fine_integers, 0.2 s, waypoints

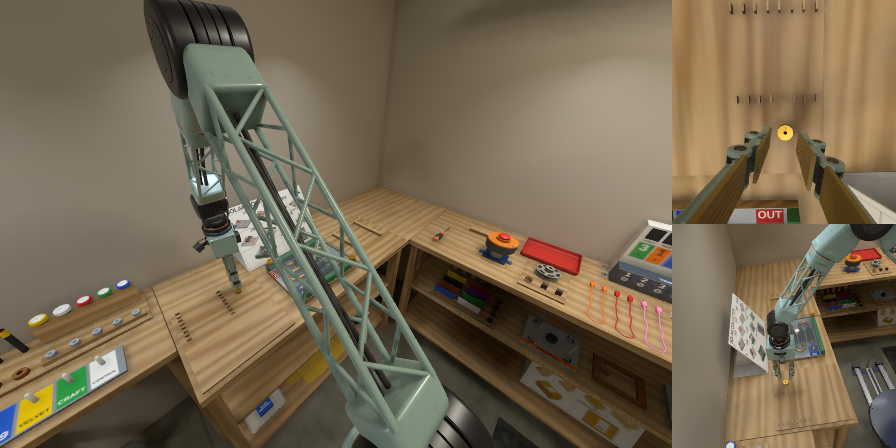R 791 -35 84, 0 0 -100, 98 -18 0, 40. Base. Camera 43 147 759, 60 -60 -53, -71 -71 0
79096,-3522,8380,24084,20165,12,4022,0,0,0

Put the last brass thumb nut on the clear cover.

79237,-3519,7184,24101,20150,24,4021,-1,2,0
